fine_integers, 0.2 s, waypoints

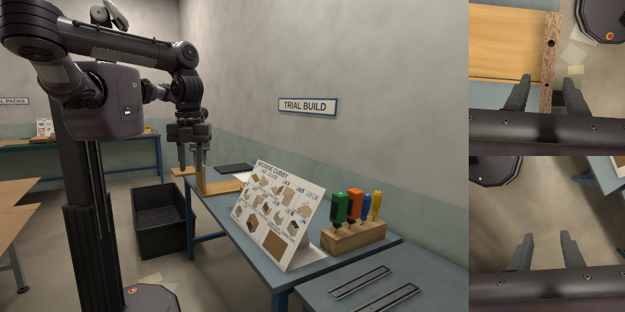R 444 -290 367, 0 0 -100, 100 0 0, 36. L 301 400 184, 0 0 -100, -89 -46 0, 44. Base. Camera 620 -910 556, -9 97 -24, 100 9 0
44372,-28986,36705,-22218,-22195,-21,3600,30077,39955,18375,26836,-16259,-35,4357,0,0,0

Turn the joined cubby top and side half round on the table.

44400,-28949,36700,-22225,-22202,-15,3600,30071,39981,15450,26848,-16263,-11,4357,5,5,3
